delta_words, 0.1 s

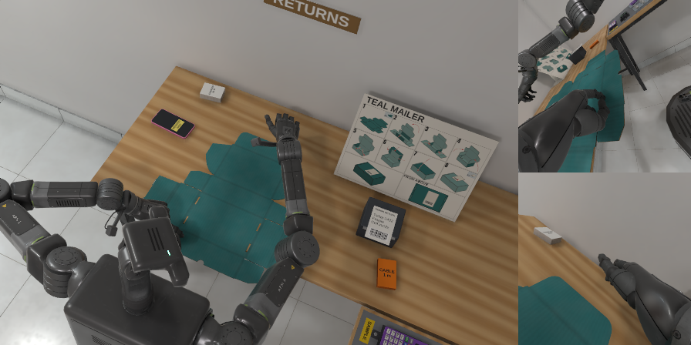R 133 1389 1008, -12 94 33, 16 -31 94, 0, tips 64 96 80, 23 81 105, 4 84 111, -13 78 106, -32 68 91. L -223 1444 677, 14 99 -1, -99 14 8, 0, tips 32 -78 95, 29 -110 121, 5 -40 64, -10 -38 59, -22 -38 54. Base. Camera 2257, 4 85 53, 100 -5 0

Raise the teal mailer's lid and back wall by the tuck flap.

R down 6 away 1t501501499i500500501r500500500l500500500 L left 1 down 6 away 2t500500500i500500500m500500501r500500500l500500501 B500500500
